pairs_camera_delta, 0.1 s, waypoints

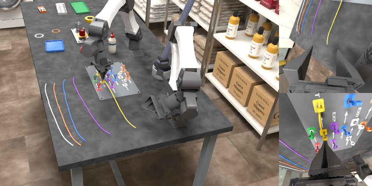R -178 -79 1606, 17 90 41, 90 -31 31, 2. L 39 53 1328, -69 50 52, 65 11 76, 75. Camera 940, 6 -80 -59

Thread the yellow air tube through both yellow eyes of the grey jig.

R: position x=+0 y=+0 z=+1 rotation rx=-0.1 ry=-0.1 rz=-0.2 grip=+18 | L: position x=+0 y=+0 z=+0
